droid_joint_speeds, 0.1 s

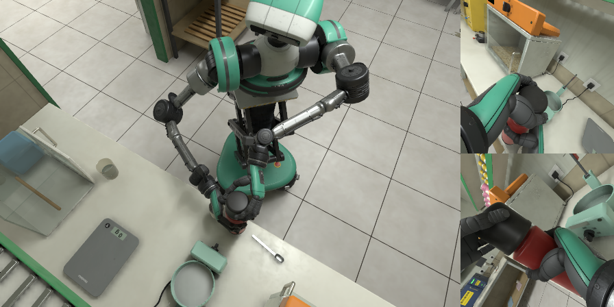R joints 4 52 -3 109 98 -10 44, 572 -257 144, 49 87 0, 87 -49 -1, 47, tips 16 11 124, 21 76 125, 5 70 125, -12 75 122, -28 92 107. L joints 117 -9 -105 74 -133 47 -27, 563 -298 248, 26 -82 -52, -95 -31 0, 56, tips 15 -13 124, 21 -83 125, 3 -86 125, -13 -90 121, -28 -103 103. Torso joints 244. Camera 816 -366 1022, -48 12 -87, 24 97 0

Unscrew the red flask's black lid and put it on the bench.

[-0.18, -0.95, 0.49, 0.32, -2.63, -0.55, 1.82, 0.66, 0.000, 0.000, 0.000, 0.000, 0.000, 0.000, 0.000, 0.000, 0.000, 0.000, 0.000, 0.000, 0.000, 0.000, 0.000, -0.22, -0.30, 0.29, -0.26, -0.22, 0.83, 0.09, 0.58, 0.000, 0.000, 0.000, 0.000, 0.000, 0.000, 0.000, 0.000, 0.000, 0.000, 0.000, 0.000, 0.000, 0.000, 0.000, 0.002]
